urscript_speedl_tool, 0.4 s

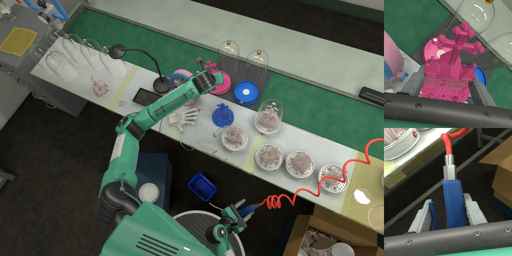R 101 1289 136, 66 52 54, 54 17 -82, 53. L -21 1068 686, 18 79 58, 97 -23 2, 70. Base. Camera 2012, -11 92 38, 99 11 0

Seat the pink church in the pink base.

speedl(in_tool([0.000, 0.000, 0.000, 0.00, 0.00, 0.00]), a=5) # right
rq_move(135) # right
speedl(in_tool([0.053, 0.023, 0.165, 0.60, 0.20, -0.13]), a=5) # left
rq_move(104) # left
set_base([0.000, 0.000, 0.000])
